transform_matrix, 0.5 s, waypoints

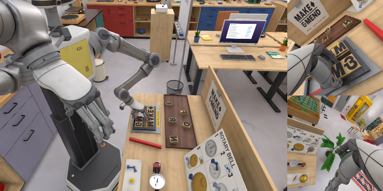R 596 -314 1484, 0 0 -100, 100 0 0, 104, tips 9 -10 133, 25 112 135, 7 113 135, -11 113 131. L 373 217 894, 1 0 -100, -86 -51 0, 46, tips 13 -18 134, 26 -80 136, 6 -80 135, -11 -47 60. Base. Camera 852 -477 1776, -42 66 -62, 84 54 0
right matrix: -0.001 1.000 -0.002 0.596 1.000 0.001 0.001 -0.314 0.001 -0.002 -1.000 1.484; gripper: 0.104; thumb: 0.009 -0.010 0.133; index: 0.025 0.112 0.135; middle: 0.007 0.113 0.135; ring: -0.011 0.113 0.131
left matrix: 0.507 -0.862 0.005 0.373 -0.862 -0.507 -0.002 0.217 0.004 -0.004 -1.000 0.894; gripper: 0.046; thumb: 0.013 -0.018 0.134; index: 0.026 -0.080 0.136; middle: 0.006 -0.080 0.135; ring: -0.011 -0.047 0.060
base: 0.000 0.000 0.000

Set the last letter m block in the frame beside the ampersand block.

right matrix: -0.001 1.000 -0.001 0.597 1.000 0.001 0.001 -0.314 0.001 -0.001 -1.000 1.484
left matrix: 0.504 -0.864 0.000 0.367 -0.864 -0.504 -0.007 0.213 0.006 0.004 -1.000 0.904; gripper: 0.053; thumb: 0.012 -0.013 0.134; index: 0.026 -0.084 0.136; middle: 0.006 -0.084 0.136; ring: -0.011 -0.046 0.060
